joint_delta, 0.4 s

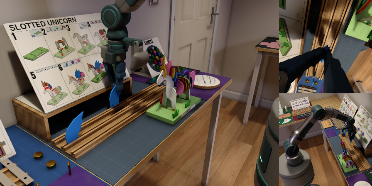R joints 1 47 84 0 48 -81, 667 -10 134, 1 0 -100, -99 17 -1, 3. Torso joints 209. Base. Camera 245 667 471, 40 -82 -41, -90 -45 0

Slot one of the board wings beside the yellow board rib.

R588429559501518412497 B500500500
